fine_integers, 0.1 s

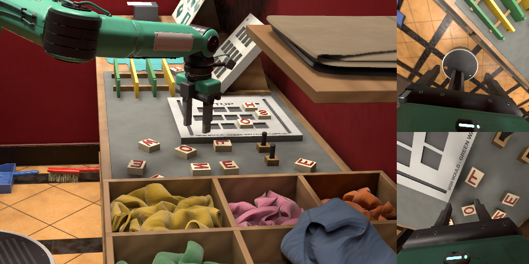R 506 -534 76, 1 -1 -100, 24 -97 1, 56. L 358 83 284, 0 0 -100, 17 -99 0, 110. Base. Camera -250 -1805 636, 48 80 -37, 87 -50 4
50608,-53370,7643,31091,3835,139,5583,35843,8254,28442,31293,2618,-62,11000,0,0,0

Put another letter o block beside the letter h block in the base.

47178,-55453,6946,30973,5119,95,5583,35865,8280,28431,31293,2618,-55,11000,1,1,1
